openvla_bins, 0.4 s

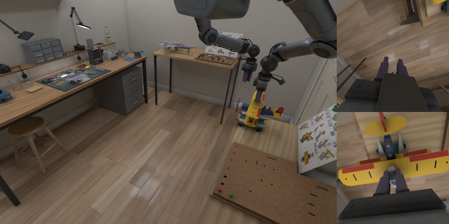R 517 -76 1091, -1 84 55, -49 48 -73, 19. L 564 -233 1367, -1 84 54, -89 23 -38, 26. Base. Camera 1534, 1 -84 -55

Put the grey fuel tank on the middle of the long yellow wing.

128 133 131 129 127 129 0 128 128 128 128 128 128 70 128 128 128
